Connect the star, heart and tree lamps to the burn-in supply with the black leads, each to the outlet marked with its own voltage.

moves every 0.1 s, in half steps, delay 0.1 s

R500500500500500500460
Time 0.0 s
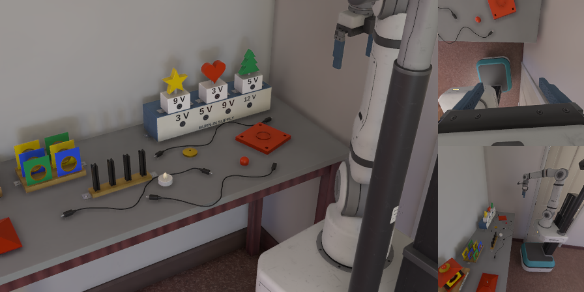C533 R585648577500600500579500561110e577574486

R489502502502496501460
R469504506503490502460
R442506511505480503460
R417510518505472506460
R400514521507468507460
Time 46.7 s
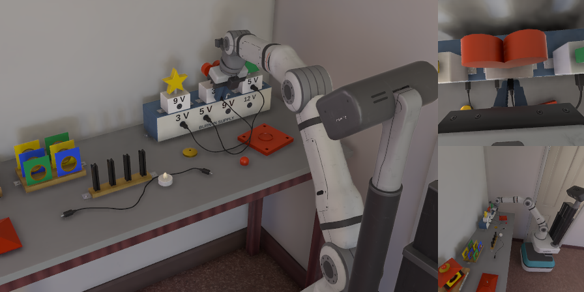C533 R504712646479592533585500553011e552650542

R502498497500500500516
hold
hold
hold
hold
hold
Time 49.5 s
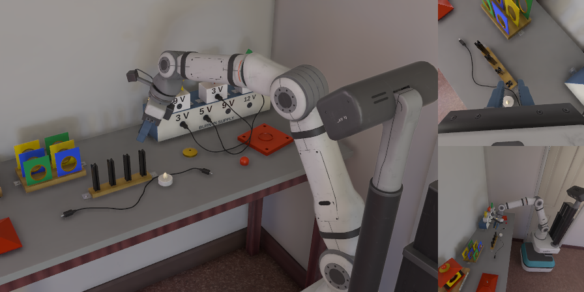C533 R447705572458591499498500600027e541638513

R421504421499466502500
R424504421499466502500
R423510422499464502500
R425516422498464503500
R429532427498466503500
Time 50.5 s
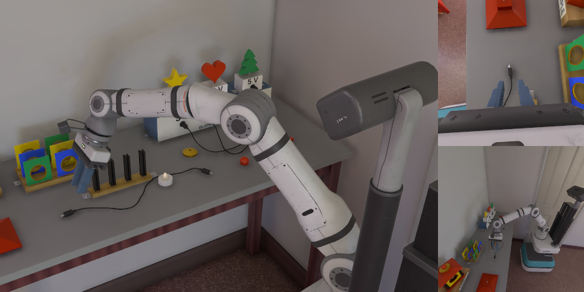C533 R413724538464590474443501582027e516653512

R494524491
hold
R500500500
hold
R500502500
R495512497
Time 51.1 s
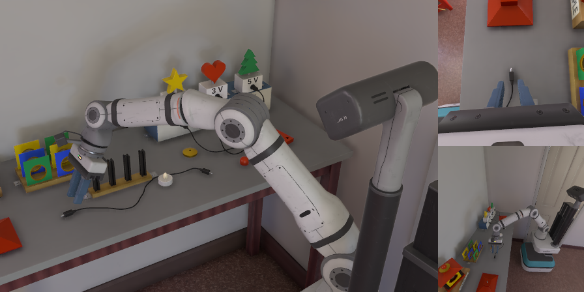C533 R412728537464590473442501581027e514654512

R490526493502500501500
R487536491502502501500
R487536491
R487530491
R490522493
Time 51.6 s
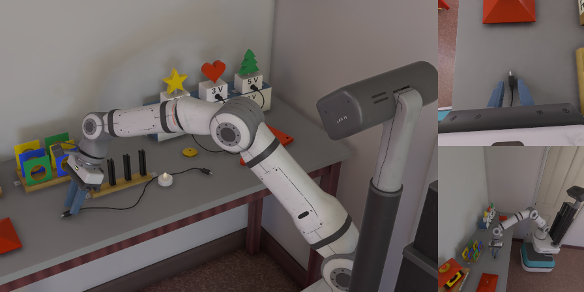C533 R409736534464590474442500582027e511657512

R495512497
hold
hold
R500502500500500500474
hold
hold
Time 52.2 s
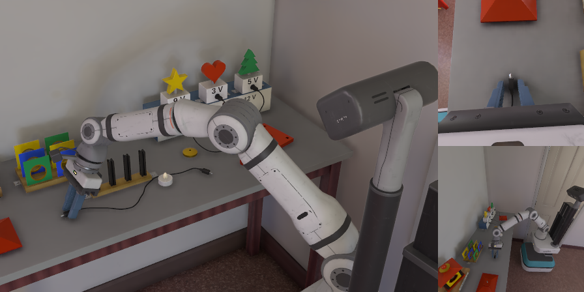C533 R408737534463589475442499582018e510658512

hold
hold
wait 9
R500486500500502500500
R500466500500504500500
R499436502500506500500
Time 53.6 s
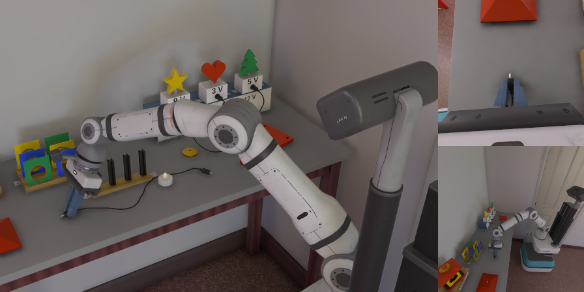C533 R408735534463590475443500582011e511657512

R501418506500510500500
R511408520500518500500
R519406535500524500500
R529418557500528500500
R539434573500534500500
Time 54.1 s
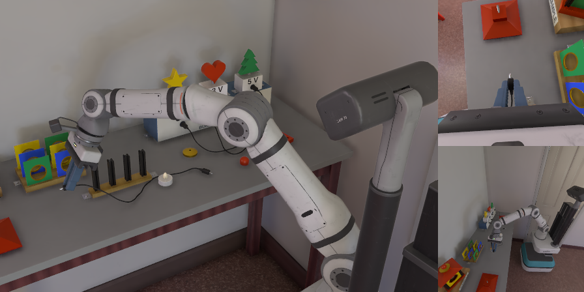C533 R411713540460589481456500590011e518650511

R546450585500536500500
R550462590500536500500
R550470593499538497500
R550468593501538498500
R551468591500538500500
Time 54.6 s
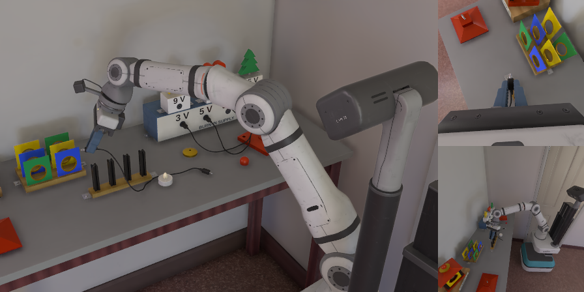C533 R424702563456590494488500599011e527646515

R555472589500538500500
R561476584500538500500
R567480575501536498500
R574486568501536498500
R583492562501538498500
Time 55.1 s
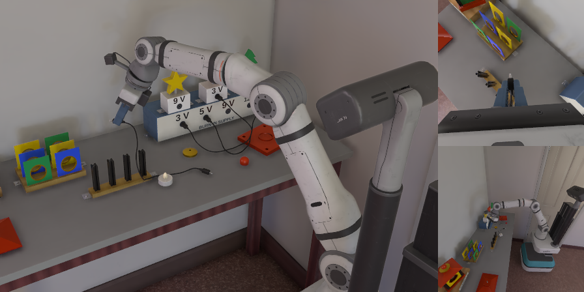C533 R440695585457590509522501597011e536642518

R592496556500538500500
R597498550500538500500
R598502548501538498500
R598504548501536498500
R594508550501536498500
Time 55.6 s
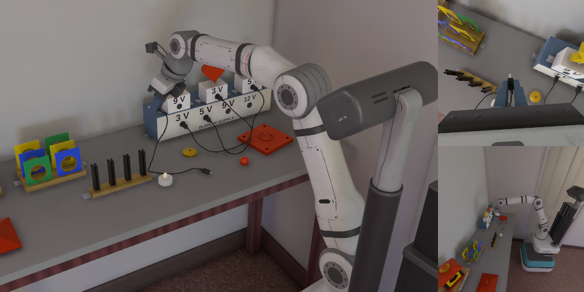C533 R464695599463590524554500584011e548636515

R587512553500538500500
R567528558500538500500
R545546565501536498500
R513562562499530497500
R490564556500524500500
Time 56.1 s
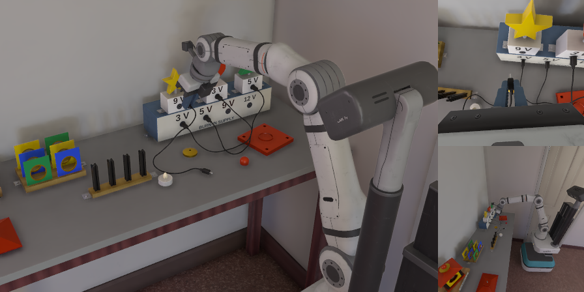C533 R482703614473590535579500562011e550638520

R482552541500516500500
R485536526500510500500
R492516512
hold
R500498500
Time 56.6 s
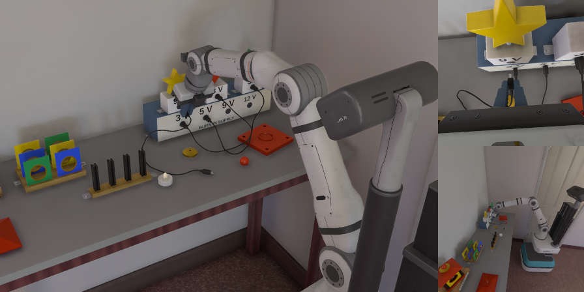C533 R479713622477590537585500553011e545642527

hold
R499500502
R497498508
R495498514
R492498519503500499500
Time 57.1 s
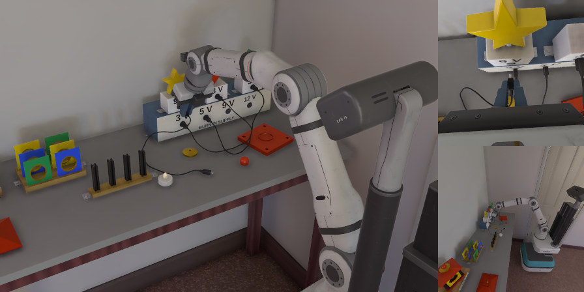C533 R478713623477590537585500553011e544643528

R492496519
R491496516
R494498513
R494500513
R493498514
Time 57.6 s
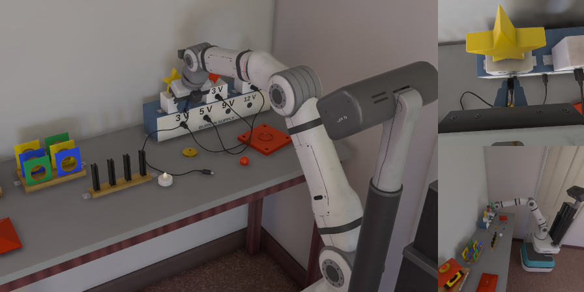C533 R476712627477590538585500553011e542646531

R489500519503500502500
R485500521505500503500
R484500523507500505500
R484500523508500506500
hold
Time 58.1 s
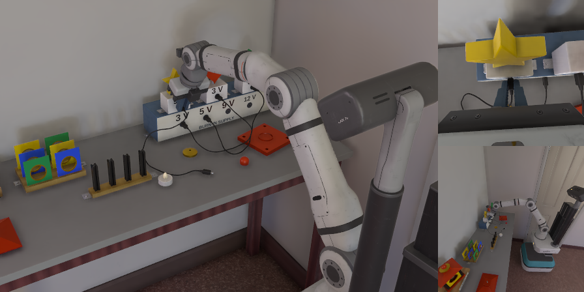C533 R476712629477590537585500552011e541648533

hold
R489500516507498505500
R493500510503498502500
R498500503
R501500498500500500500
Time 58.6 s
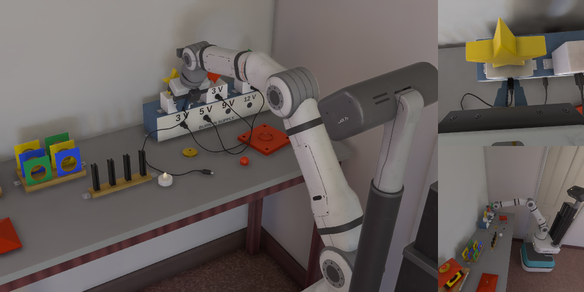C533 R476712629477590538585500553011e542647532

R502500497
hold
hold
R502500497498500499516
hold
hold
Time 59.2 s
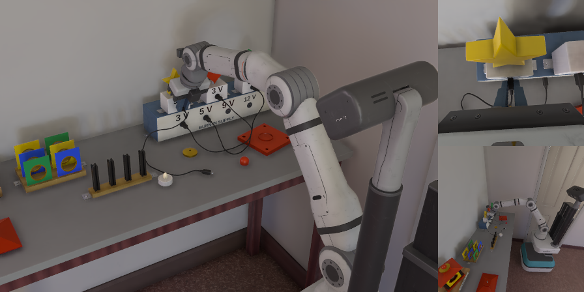C533 R476712629477590538585500553013e542647532

hold
hold
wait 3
R507490490500506500500
R512480479500514500500
R520470468500522500500
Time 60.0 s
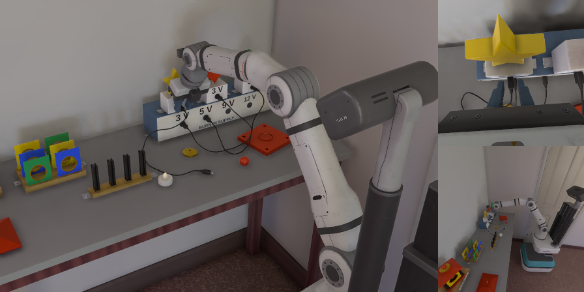C533 R477711627478590538587500550027e543645529

R522468462500530500500
R523474460500534500500
R519482462500538500500
R514494469498540499500
R509502472500540500500
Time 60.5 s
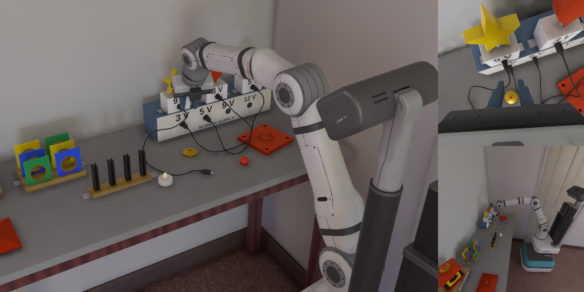C533 R482705618490590543597500522027e545640521

R507508476500538500500
R507510476500538500500
R506510477498538499500
R506512477498540499500
R506512477500540500500
